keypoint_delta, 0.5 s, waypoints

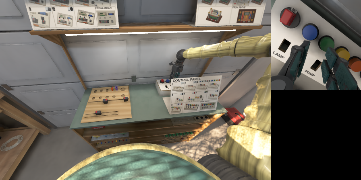R 378 534 725, 0 100 0, 91 0 42, 37. Base. Head -10 44. Camera 1520, 0 69 72, 100 0 0

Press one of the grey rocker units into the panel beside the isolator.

R309504434510500484489500515 B500500500
